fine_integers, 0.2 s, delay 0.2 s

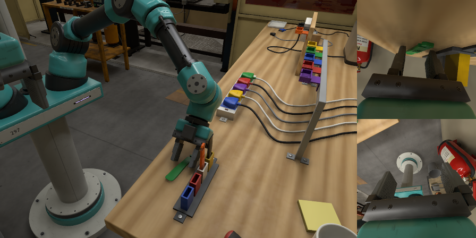R 664 -272 295, 0 0 -100, 0 -100 0, 94. L 779 34 22, 11 -67 -73, 99 16 0, 42. Camera 1043 -348 498, -48 65 -59, 80 61 1
66363,-27223,29523,-31416,2,1,9400,77908,3389,2233,16130,19067,-6393,4222

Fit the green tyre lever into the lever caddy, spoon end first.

66366,-27220,29524,-31416,1,0,9400,77909,3390,2233,16134,19064,-6393,0
